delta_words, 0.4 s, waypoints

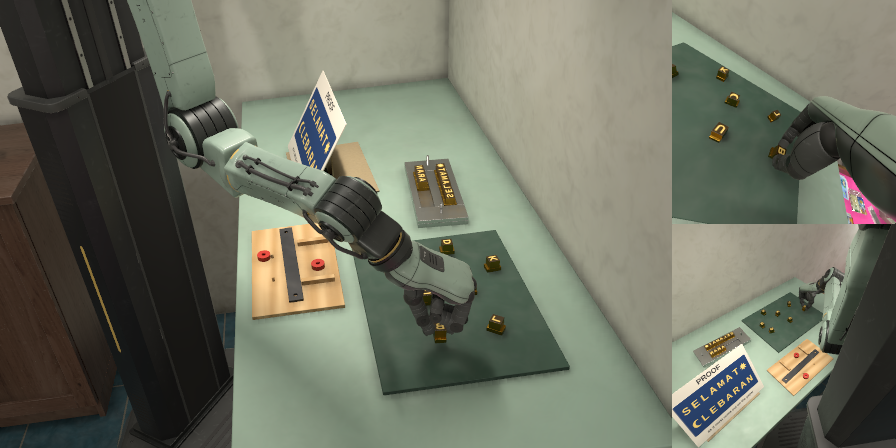R 101 701 738, 0 100 1, 100 0 -6, 3, tips 19 40 149, 21 72 150, 8 53 77, -14 50 69. Base. Camera 757, -5 56 83, 100 8 0

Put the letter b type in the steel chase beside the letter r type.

R down 10 near 1 tipnear 1 cw 19 close 3t501510497i502490497m500500500r500500500 B500500500
